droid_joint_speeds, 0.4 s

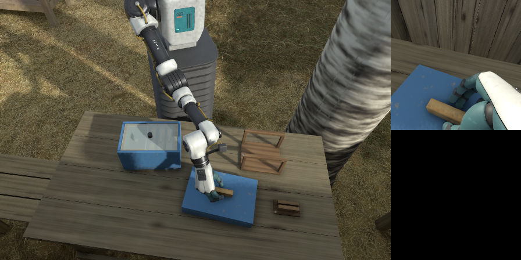R joints 47 -14 49 -7 -54 47, 706 -41 78, 14 51 -85, 89 -44 -12, 31, tips 15 23 124, 23 70 125, 6 69 125, -10 40 66, -22 39 59. Torso joints 363. Base. Camera 1094 -262 1037, -57 18 -80, 29 96 1

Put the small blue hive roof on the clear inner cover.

[0.01, 0.00, -0.05, 0.00, 0.04, 0.01, 0.80, 0.000, 0.008, 0.000, 0.000, -0.012, 0.000, 0.000, -0.016, 0.000, 0.000, 0.000, 0.000, 0.000, 0.000, 0.000, 0.000, 0.000, 0.000, 0.000]
